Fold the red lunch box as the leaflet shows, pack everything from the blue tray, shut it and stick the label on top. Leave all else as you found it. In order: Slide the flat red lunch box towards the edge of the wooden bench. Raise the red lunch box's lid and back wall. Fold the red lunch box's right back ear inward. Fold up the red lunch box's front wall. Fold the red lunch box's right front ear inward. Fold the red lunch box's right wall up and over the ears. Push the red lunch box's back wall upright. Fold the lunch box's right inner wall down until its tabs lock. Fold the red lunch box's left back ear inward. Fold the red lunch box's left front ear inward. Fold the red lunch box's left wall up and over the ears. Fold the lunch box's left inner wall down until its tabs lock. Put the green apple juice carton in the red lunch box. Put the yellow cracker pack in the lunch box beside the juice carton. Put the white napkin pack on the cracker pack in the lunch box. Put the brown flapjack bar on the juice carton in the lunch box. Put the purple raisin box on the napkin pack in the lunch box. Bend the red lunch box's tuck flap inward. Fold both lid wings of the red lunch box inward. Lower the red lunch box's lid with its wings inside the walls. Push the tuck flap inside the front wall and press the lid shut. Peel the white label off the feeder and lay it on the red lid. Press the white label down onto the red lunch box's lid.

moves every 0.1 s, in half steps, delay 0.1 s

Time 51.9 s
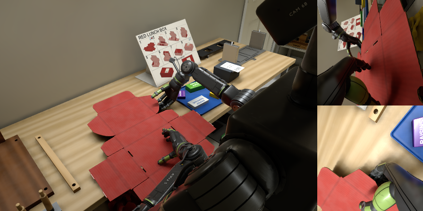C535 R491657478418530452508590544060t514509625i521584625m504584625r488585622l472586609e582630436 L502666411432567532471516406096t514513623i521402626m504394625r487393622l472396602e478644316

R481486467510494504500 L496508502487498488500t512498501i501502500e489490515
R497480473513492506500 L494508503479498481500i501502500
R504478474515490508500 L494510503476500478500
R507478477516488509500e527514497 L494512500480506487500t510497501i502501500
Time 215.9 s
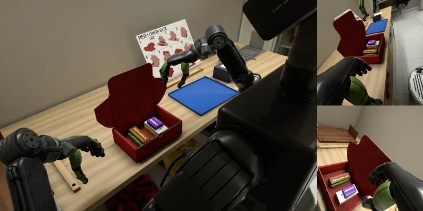C535 R511610441480598491405483527040t515519624i521574625m504574625r488575622l473577609e591623450 L450629362528596501472509404075t515498624i521408625m504409625r488408622l473407608e459623284

R466466493505522507500t500504500i500495500m500495500r500495500l500494500 L488484532503470479500t500488500i500514500m500512500r500511500l500515501
R466468493505522507500t500503500i500497500m500497500r500496500 L488484532503468479500t500489500i500513500m500512500r500511499l500513500
R467468495505524507500t500503500 L490482532504468477500t500490500i500510500m500512500r500512499l500511500
R467466495503524508500t500501500i500498500 L492482530506468478500t500491500i500504500m500505500r500510500l500505500
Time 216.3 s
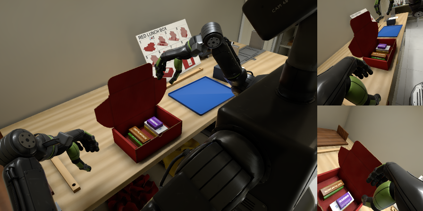C535 R502603440474597499412477542029t515524624i521568625m504568625r488569622l473571609e581619450 L447625369543590511497514401045t515485625i521426625m504424625r488422622l473423609e459625287

R467466495505522510500t500507499i500495499m500497499 L490482532505468480500t500496500i500503500m500505500r500505500l500504500
R467468495506522508500t500502500i500499500m500499500 L490484532503470479500t500492498i500505499m500503499r500503500
R467468495505524507500t500507499i500497499m500498499 L492484530503470479500t500497500i500502500m500502500
R467468495503524508500t500498501i500503501m500501501 L492484530503468479500t500490498i499504499m500503499
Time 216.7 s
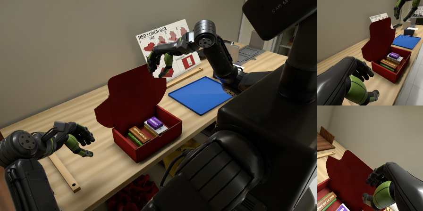C535 R494596440469595507423470556022t515528624i521565625m504566625r488568622l473570609e570614449 L445622377553581525523515404030t515475624i521432625m504431625r488429621l473428609e460627289

R466470496503522508500 L492484530503468479500t500501501i500498501m500500501
R462472501503522505500e460460496 L493484532505468480500
R455482514499520501500i500501500m500501500e474444509 L493484532505470480500
R453494525494516497500e485448511 L493484532504470477500
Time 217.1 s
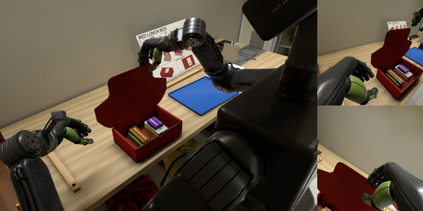C535 R485590440467593515435466568025t515527625i521567626m504567626r488568622l473570609e562605449 L443618384558571540547512413029t515475624i521431625m504431626r488430621l473428609e461630291

R462512533490508493500e492468506 L492484533504468477500
R472524531490502493500e500482506 L491488537503468479500
R487528521494500495500e512490511 L488494549503470479500
R499526507e513502506 L481502563503472481500
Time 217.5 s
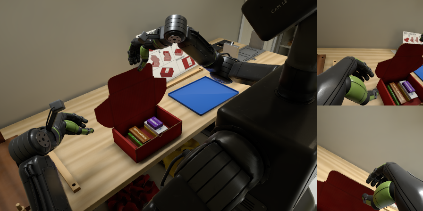C535 R477593446472595511437473573026t515527625i521567626m504568626r488568622l473570609e561601450 L440616391558561554565505424030t515475625i521431626m504431626r488430621l473428609e462632294

R501528501e511516502 L474518576502482489500
R501526499 L472530582
R503516500 L483522555500498500500
L497506519
